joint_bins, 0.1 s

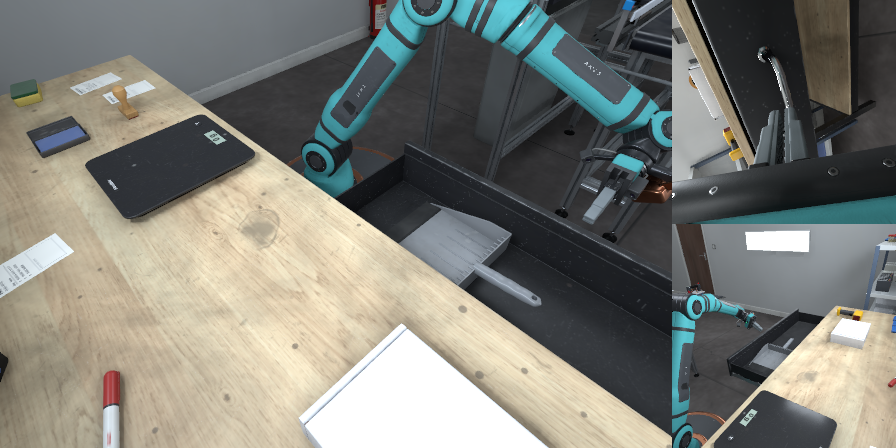R joints -108 27 92 -58 92 33, 4 775 825, 89 0 -45, -45 0 -89, 4. Camera 755 871 1407, -45 -54 -71, -74 67 -5

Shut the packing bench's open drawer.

128 128 128 128 128 128 17
